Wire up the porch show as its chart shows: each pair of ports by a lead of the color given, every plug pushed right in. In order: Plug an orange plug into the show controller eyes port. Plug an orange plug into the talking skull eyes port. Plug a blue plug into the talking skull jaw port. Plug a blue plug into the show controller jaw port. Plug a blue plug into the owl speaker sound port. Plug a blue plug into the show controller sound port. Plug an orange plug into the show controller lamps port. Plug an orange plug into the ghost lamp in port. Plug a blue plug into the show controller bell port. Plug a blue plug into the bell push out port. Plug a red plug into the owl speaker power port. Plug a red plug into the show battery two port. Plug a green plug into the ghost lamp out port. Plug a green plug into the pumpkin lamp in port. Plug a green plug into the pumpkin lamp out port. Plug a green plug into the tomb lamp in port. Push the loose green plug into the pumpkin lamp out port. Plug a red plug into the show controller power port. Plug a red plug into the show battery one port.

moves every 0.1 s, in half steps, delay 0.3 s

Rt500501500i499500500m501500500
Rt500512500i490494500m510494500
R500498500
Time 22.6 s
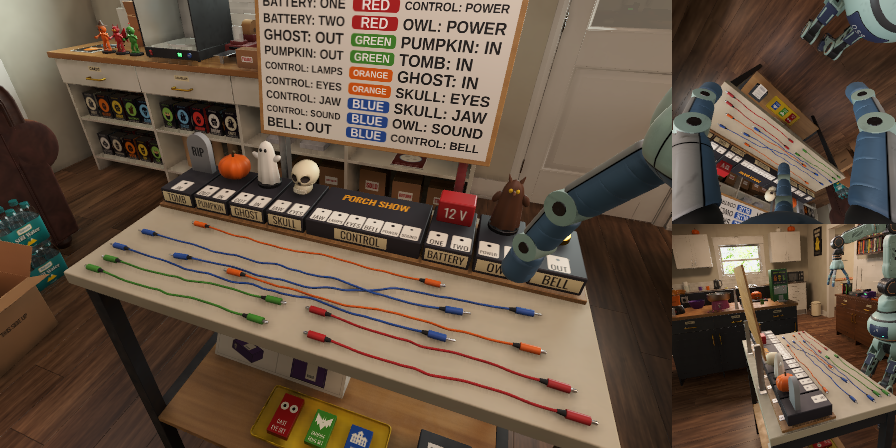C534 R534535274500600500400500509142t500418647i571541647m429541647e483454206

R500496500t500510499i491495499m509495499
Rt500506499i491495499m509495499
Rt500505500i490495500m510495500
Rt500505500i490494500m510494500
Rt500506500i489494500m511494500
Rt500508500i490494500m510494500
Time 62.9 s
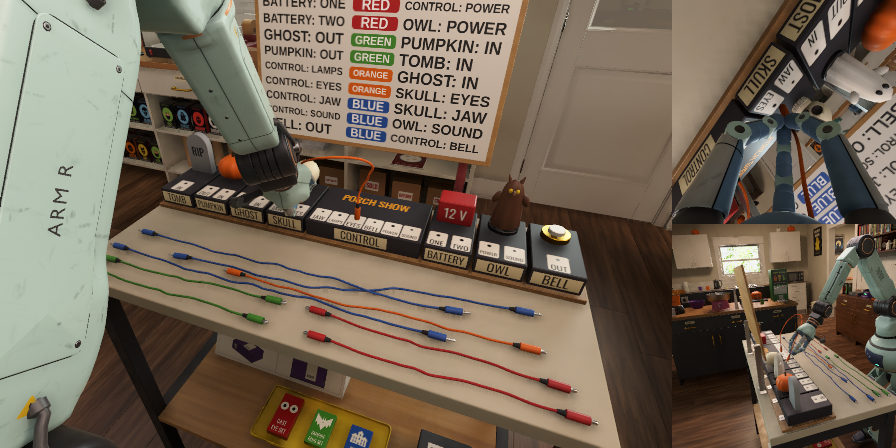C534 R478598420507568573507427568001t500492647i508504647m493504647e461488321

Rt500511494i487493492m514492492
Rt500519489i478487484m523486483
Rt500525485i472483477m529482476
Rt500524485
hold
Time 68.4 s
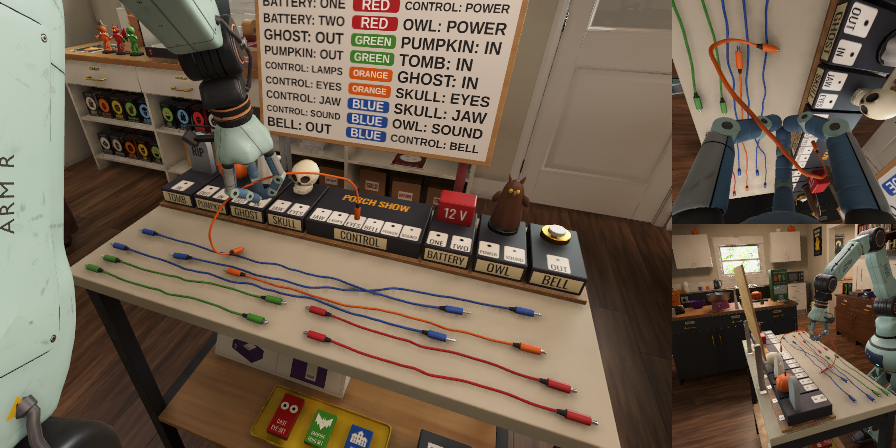C534 R465584397513598516564479574010t500485644i510506642m490505643e453481311

hold
hold
hold
R502500501498500499500
hold
R500500500
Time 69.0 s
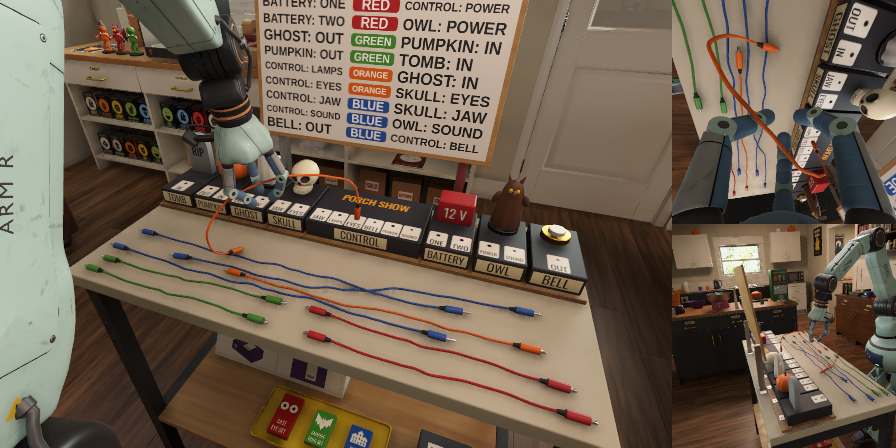C534 R465584397513598516563479574026t500479646i518511646m482510646e453481311

hold
hold
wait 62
R501492494
R501484487
R500480485
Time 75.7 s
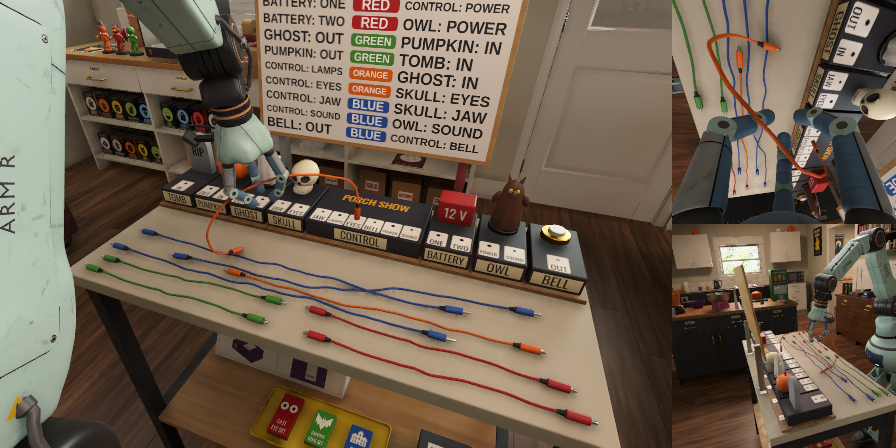C534 R465584397514598516563479575026t500479646i518511646m482510646e453481312

R500482485
R500490491
hold
hold
Rt500505500i496498500m504498500
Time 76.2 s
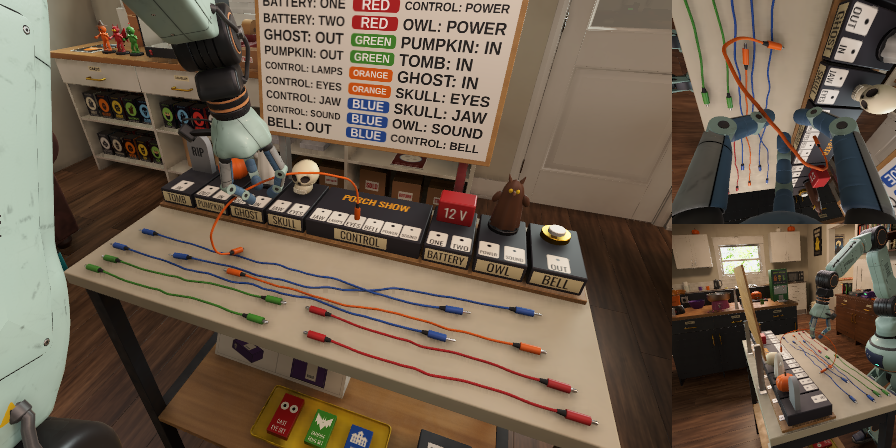C534 R465580394514598516563479575026t500479646i518511646m482510646e453479307

hold
Rt500505500i496497500m504498500
Rt500505500i496497500m504498500
Rt500505500i496497500m504498500
Rt500505500i496498500m504498500
Rt500505500i495498500m504497500
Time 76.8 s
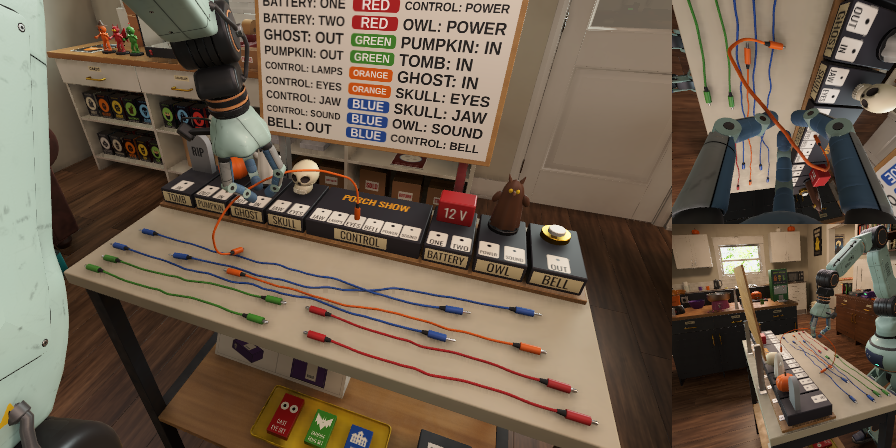C534 R465580394514598516563479575017t500484646i515509647m485509646e453479307

Rt500505500i495498500m504497500
Rt500505500i495497500m504497500
Rt500505500i495497500m505498500
Rt500506500i495496500m505497500
Rt500507499i494496499m506496499
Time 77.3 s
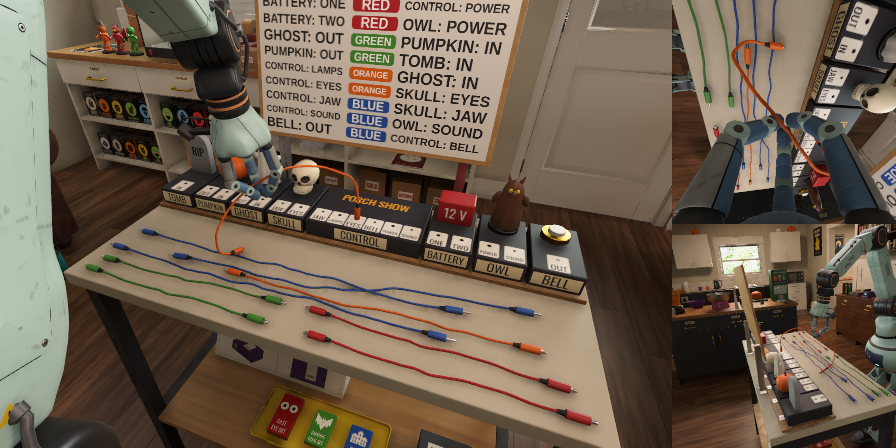C534 R465580394514598516563479575003t500492647i509505647m491505647e453479307

Ri493495498m507495498
Rt500507496i492494495m508495496
Rt500512494i486491492m513492492
Rt500516492i482489488m517489489
Rt500517491i481488487m519489487
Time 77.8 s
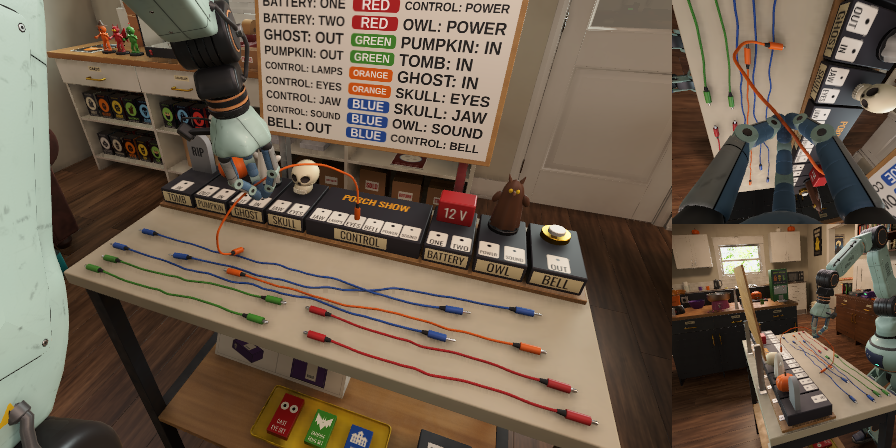C534 R465580394514598516563479575000t500495649i506504649m494504649e453479307

Ri481488487
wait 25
R501480507500514500500
R503462512500528500500
R504454517500534500500
R506456522500536500500
R507460529500538500500
